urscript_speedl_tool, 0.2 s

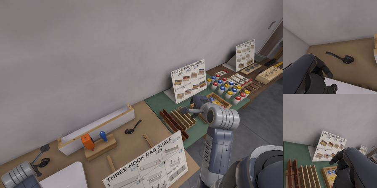R 258 487 373, 4 96 26, 14 -27 95, 42, tips 15 8 125, 15 86 126, 6 44 74, -10 40 66, -21 39 59. L -511 689 136, 0 100 0, 95 0 -30, 7, tips 15 -31 125, 16 -63 125, 6 -43 74, -10 -41 66, -21 -39 59. Base. Camera 1705, 0 71 70, 100 0 0

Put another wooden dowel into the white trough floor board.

speedl(in_tool([-0.001, -0.002, -0.001, 0.00, 0.00, 0.00]), a=5) # right
rq_move(145) # right
set_thumb([0.000, 0.000, 0.000]) # right
set_index([0.000, 0.000, 0.000]) # right
set_middle([0.000, 0.000, 0.000]) # right
set_ring([0.000, 0.000, 0.000]) # right
set_little([0.000, 0.000, 0.000]) # right
speedl(in_tool([-0.229, 0.073, 0.001, 0.00, 0.02, -0.22]), a=5) # left
rq_move(236) # left
set_thumb([0.000, 0.000, 0.000]) # left
set_index([0.000, 0.000, 0.000]) # left
set_middle([0.000, 0.000, 0.000]) # left
set_ring([0.000, 0.000, 0.000]) # left
set_little([0.000, 0.000, 0.000]) # left
set_base([0.000, 0.000, 0.00])
